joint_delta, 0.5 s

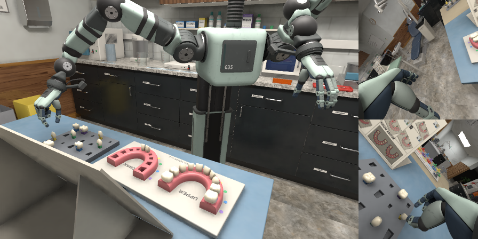R joints 150 55 -89 87 -52 1 -24, 185 -712 90, 0 0 -100, 76 -65 0, 14, tips 13 21 104, 13 58 106, 5 37 62, -8 34 55. L joints 145 11 55 117 54 -2 12, 471 45 230, 0 0 -100, -100 0 0, 81, tips 13 10 103, 18 -89 104, 3 -89 105, -11 -90 102. Torso joints 756. Base. Camera 933 -408 395, -90 19 -39, 20 98 2

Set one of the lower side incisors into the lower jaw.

R500537509464505498498499t500500500i500500500m500500500r500500500 B500500500
